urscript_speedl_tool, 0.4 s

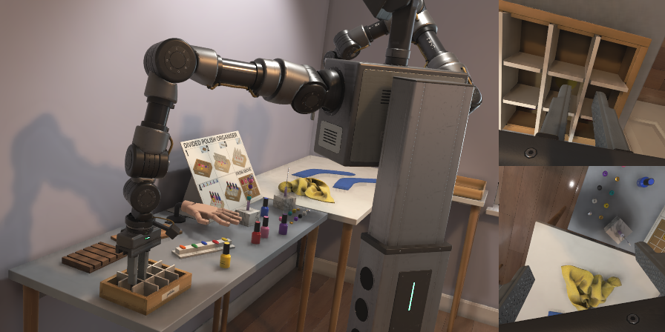R 319 241 1942, 0 100 0, -99 0 -10, 110. L -211 571 1169, 0 100 1, -46 1 -89, 24. Base. Camera 628, 2 23 97, 99 -10 0

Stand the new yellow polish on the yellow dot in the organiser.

speedl(in_tool([0.000, 0.000, 0.000, 0.00, 0.00, 0.00]), a=5) # right
rq_move(0) # right
speedl(in_tool([0.001, 0.000, -0.022, 0.00, 0.00, 0.00]), a=5) # left
rq_move(199) # left
set_base([0.000, 0.000, 0.000])
